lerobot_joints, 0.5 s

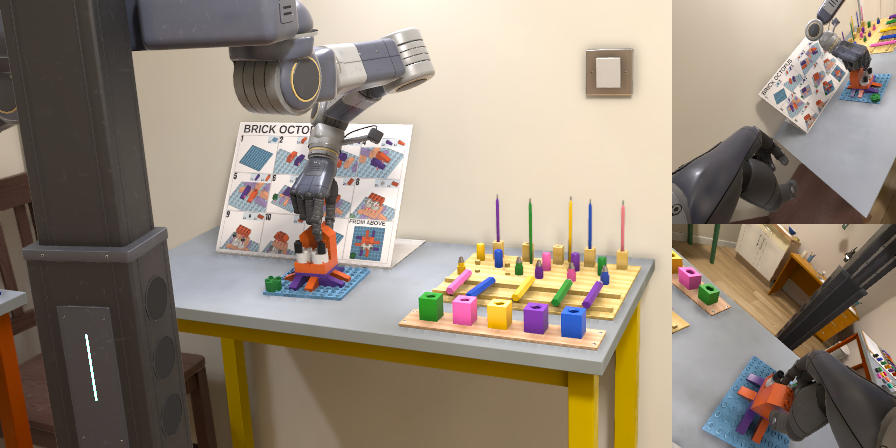R joints 21 86 -114 62 124 -94 -138, 440 -144 103, 0 0 -100, -100 10 0, 23, tips 14 20 124, 15 73 125, 7 43 68, -10 41 60, -22 40 54. L joints 83 69 -54 111 90 -93 -13, 401 321 312, 0 0 -100, -82 57 -1, 12, tips 15 -28 124, 16 -67 126, 6 -43 74, -10 -40 66, -21 -39 59. Torso joints 603. Base. Camera -1179 -675 600, 92 29 -27, 28 -96 -7
{"right_j1.pos": 20.8, "right_j2.pos": 86.1, "right_j3.pos": -114.0, "right_j4.pos": 61.9, "right_j5.pos": 123.6, "right_j6.pos": -94.2, "right_j7.pos": -138.4, "right_grip.pos": 24, "right_thumb_x.pos": 14.1, "right_thumb_y.pos": 19.8, "right_thumb_z.pos": 123.8, "right_index_x.pos": 14.7, "right_index_y.pos": 72.8, "right_index_z.pos": 124.9, "right_middle_x.pos": 6.9, "right_middle_y.pos": 43.4, "right_middle_z.pos": 68.1, "right_ring_x.pos": -9.7, "right_ring_y.pos": 40.5, "right_ring_z.pos": 59.5, "right_little_x.pos": -21.8, "right_little_y.pos": 39.7, "right_little_z.pos": 54.3, "left_j1.pos": 82.6, "left_j2.pos": 69.5, "left_j3.pos": -54.5, "left_j4.pos": 110.6, "left_j5.pos": 90.2, "left_j6.pos": -93.0, "left_j7.pos": -13.2, "left_grip.pos": 13, "left_thumb_x.pos": 15.0, "left_thumb_y.pos": -27.6, "left_thumb_z.pos": 123.9, "left_index_x.pos": 15.7, "left_index_y.pos": -66.5, "left_index_z.pos": 125.8, "left_middle_x.pos": 6.1, "left_middle_y.pos": -43.3, "left_middle_z.pos": 73.8, "left_ring_x.pos": -10.2, "left_ring_y.pos": -40.3, "left_ring_z.pos": 65.8, "left_little_x.pos": -21.3, "left_little_y.pos": -39.5, "left_little_z.pos": 59.1, "t1.pos": 602.7, "forward.pos": 0.0, "left.pos": 0.0, "turn_left.pos": 0.0}

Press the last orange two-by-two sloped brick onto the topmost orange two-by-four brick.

{"right_j1.pos": 21.3, "right_j2.pos": 87.0, "right_j3.pos": -113.2, "right_j4.pos": 62.8, "right_j5.pos": 123.9, "right_j6.pos": -94.9, "right_j7.pos": -137.8, "right_grip.pos": 23, "right_thumb_x.pos": 15.2, "right_thumb_y.pos": 20.7, "right_thumb_z.pos": 123.9, "right_index_x.pos": 14.7, "right_index_y.pos": 73.4, "right_index_z.pos": 124.7, "right_middle_x.pos": 6.2, "right_middle_y.pos": 43.3, "right_middle_z.pos": 74.3, "right_ring_x.pos": -9.7, "right_ring_y.pos": 40.4, "right_ring_z.pos": 64.3, "right_little_x.pos": -21.8, "right_little_y.pos": 39.7, "right_little_z.pos": 57.1, "left_j1.pos": 82.6, "left_j2.pos": 69.4, "left_j3.pos": -54.5, "left_j4.pos": 110.6, "left_j5.pos": 90.1, "left_j6.pos": -93.0, "left_j7.pos": -13.2, "left_grip.pos": 13, "left_thumb_x.pos": 15.1, "left_thumb_y.pos": -27.7, "left_thumb_z.pos": 123.9, "left_index_x.pos": 15.5, "left_index_y.pos": -66.5, "left_index_z.pos": 125.8, "left_middle_x.pos": 6.6, "left_middle_y.pos": -43.2, "left_middle_z.pos": 74.1, "left_ring_x.pos": -10.2, "left_ring_y.pos": -40.3, "left_ring_z.pos": 65.7, "left_little_x.pos": -21.0, "left_little_y.pos": -39.5, "left_little_z.pos": 59.3, "t1.pos": 602.8, "forward.pos": 0.0, "left.pos": -0.1, "turn_left.pos": 0.0}
